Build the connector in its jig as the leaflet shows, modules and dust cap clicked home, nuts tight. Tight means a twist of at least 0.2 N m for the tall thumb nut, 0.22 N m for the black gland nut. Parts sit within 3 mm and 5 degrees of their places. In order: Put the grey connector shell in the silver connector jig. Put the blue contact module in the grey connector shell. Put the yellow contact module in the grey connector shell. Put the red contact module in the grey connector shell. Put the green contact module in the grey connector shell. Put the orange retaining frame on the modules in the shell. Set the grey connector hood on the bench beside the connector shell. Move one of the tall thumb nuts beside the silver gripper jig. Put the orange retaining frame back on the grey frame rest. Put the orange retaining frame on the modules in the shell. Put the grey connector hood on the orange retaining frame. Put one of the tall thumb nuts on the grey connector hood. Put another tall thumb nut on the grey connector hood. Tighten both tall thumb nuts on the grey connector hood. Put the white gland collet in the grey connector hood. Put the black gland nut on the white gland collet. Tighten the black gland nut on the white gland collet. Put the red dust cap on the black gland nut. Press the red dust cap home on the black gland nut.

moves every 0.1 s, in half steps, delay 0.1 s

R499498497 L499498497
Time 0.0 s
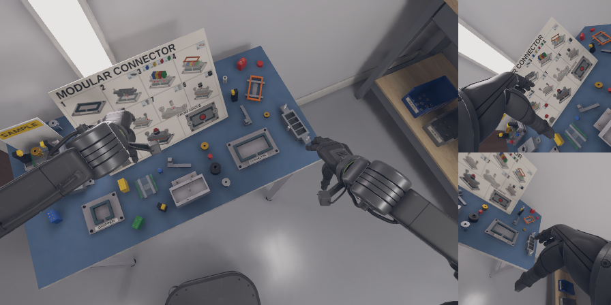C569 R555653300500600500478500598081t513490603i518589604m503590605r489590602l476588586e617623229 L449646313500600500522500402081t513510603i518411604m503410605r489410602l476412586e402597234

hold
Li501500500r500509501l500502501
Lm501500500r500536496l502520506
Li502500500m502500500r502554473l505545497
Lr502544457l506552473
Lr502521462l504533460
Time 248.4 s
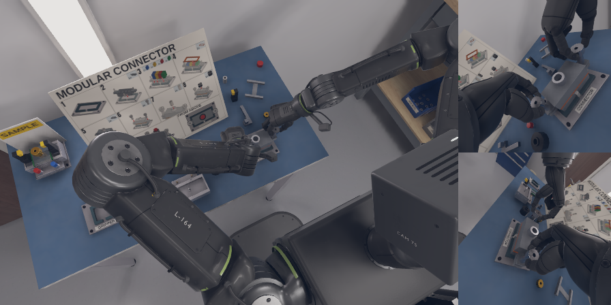C569 R541692341501600500400501493016t512525604i521553605m505556605r492534548l482534543e627611354 L510692327500600499509499400017t513475604i520446605m505445605r492465548l482466544e456604279

R501498503502614501500r500501499 L499500497498608499500i499507498r500499499l500499499e458524442
R499498502501614503500 L499500497501610498500e489482469
R501498503503592503500e446522516 L501498498502588494500
R501498503503566503500 L500498500504562495500e545426523
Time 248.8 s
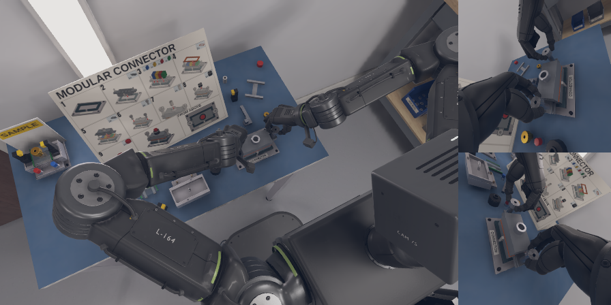C569 R540692341501600499414501550016t513526604i521553605m505556605r492535547l482535543e627623356 L510692326498600498451498413017t513475603i520446605m505445605r492465547l482465543e448608269

R502498501502550501500e451492507 L499498502503544499500e544442527
R502498501500542500500e450482505 L501498504502538501500e501506504
R502498501501540498500e450472505 L501498504502536501500
R503498499501540498500e447472502 L502498501500538500500e449592475
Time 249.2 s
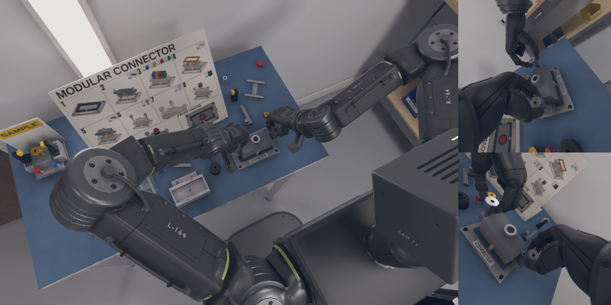C569 R540692341499600500436500577016t514525604i521553605m505555605r492535547l482535543e618623358 L510692327500600500426500433017t512475604i520446605m505445605r492464547l482465543e454599272

R503498499499554497500e420448493 L503500499500554500500
R503500497499584497500e368400474 L503500499500584500500
R504498499501614498500e333374450 L501498498500612500500
R506498502503632499500e331386430 L501498498499630497500
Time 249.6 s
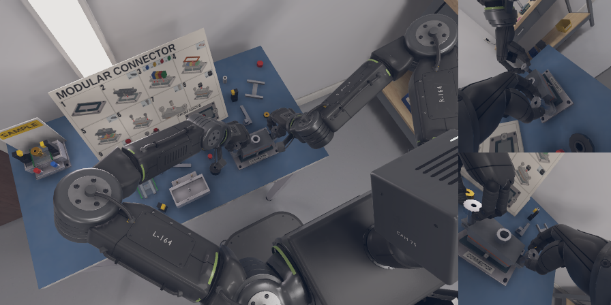C569 R540692341500600499464501593016t513526604i521553605m505556605r492535547l482535543e605614357 L510692327499600500409499458017t513476604i520447605m505446605r492464547l482465543e446615269

R506498502503618499500t500509497i499495498m500495498e368422434 L503496499499616496500t499491498i499504499m500504499
R506498500503576499500t499501500i500499500m500499500e421454453 L504498499499574496500t500499500i500501500m500501500
R506498500503514499500t499500500i500501500m500501500 L506498500500514500500t500502500i500500499m500500499
R505498497500446500500t499500500i500502500m500503500e514474490 L504500499499448502500t500502500i500499500m500499500
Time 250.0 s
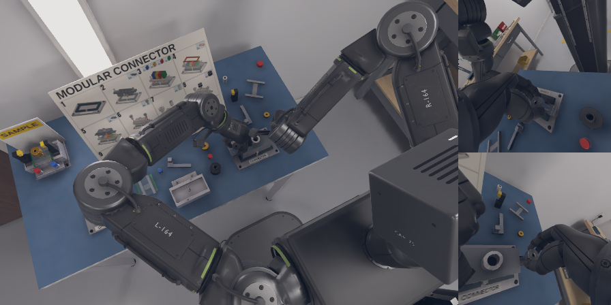C569 R540692341500600500529500596018t513524604i521553605m505555605r492535547l482535543e582599347 L510692327501600500402501522019t513476604i520446605m505445605r492464547l482465543e449625277

R505500497500398500500t500500499i500503500m500503500e558482510 L503498499499400502500t500502500i500498500m500498500
R503498497500370500500t499499499i500503500m500504500e595492525 L501500498499374502500t500502500i500497500m500497500
R503498497500370500500t498497499i500506500m500503500r500499502l500499502e624520540 L503498499502376501500t500503500i500497500m500497500
R503498497499388502500t499496500i499504500r500499505l500499504e631540543 L504496499503394499500t500502500i500497500m500498500e515404486
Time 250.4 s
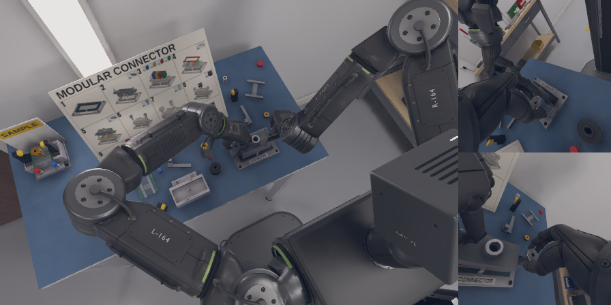C569 R540692341500600500486500599023t514521604i521556605m505559605r492535547l482535543e588595347 L510692327498600499402498478024t513479604i521443605m505442605r492464547l482465543e446621270

R503498497499406502500i499503500r500499504e627552537 L505494497501412496500m500499500e513436492
R503498497501416503500t500499501e618556526 L506496494501424496500m500499500r500500501l500501503e490504484
R501498498501406503500m501500500r500500502l500500501e621558516 L504498493501412498500t499501500r500501505e475560479
R501500498499388502500l500500501e618554507 L501498498503392499500i499499500r500500504l500502505e478584491
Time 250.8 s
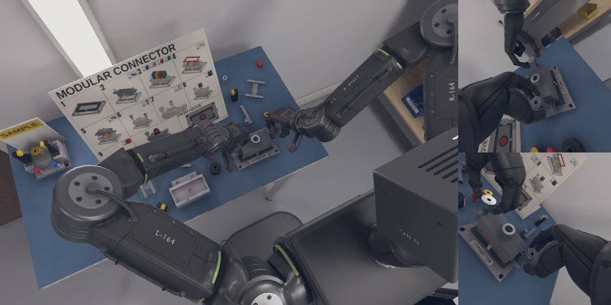C569 R541692341501600499433501574030t513518604i520560605m505561605r492534551l482534547e608602353 L510692327499600499430498429028t513481604i521440605m505440605r492464547l482465543e447610268

R500498500499392502500l500500501e593536499 L498494506504394499500r500501503l500501502
R500496500501412504500r500500503l501499503e552516496 L500494506507414498500r500500502l500500501
R500494500500434506500 L501496504504436499500l501500501
R499496497501446504500l500500501 L500498500502448501500r500500502
